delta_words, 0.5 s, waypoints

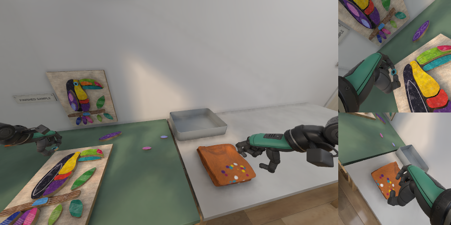R 283 340 257, 0 100 0, -61 0 79, 23, tips 17 21 107, 16 73 107, 6 43 74, -10 41 66, -21 39 59. L -524 397 369, -1 100 -1, 18 -1 -98, 8, tips 18 -30 106, 18 -63 108, 6 -44 64, -10 -42 57, -22 -41 52. Base. Camera 1288, 0 48 88, 100 1 0

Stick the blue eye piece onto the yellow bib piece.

R left 2 up 1 near 1 tipaway 0 open 1t500500500i500500500m500500499r500500500l500500500 L left 2 down 1 near 1 tipaway 0 close 4t499499500i501506497m500501501r499499500l501501501 B528444500
